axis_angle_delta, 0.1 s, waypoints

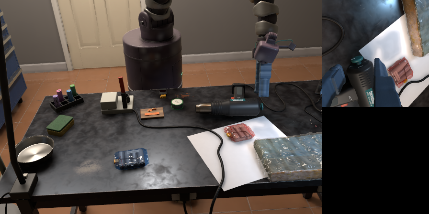R 580 -250 105, 12 -40 -91, 29 -86 41, 60. Camera 659 -1314 737, -36 75 -56, 91 40 -5

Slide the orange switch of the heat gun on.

position: -6.0 -3.7 1.0; rotation: 0.45 0.58 -0.67 1.0; gripper: 11.0
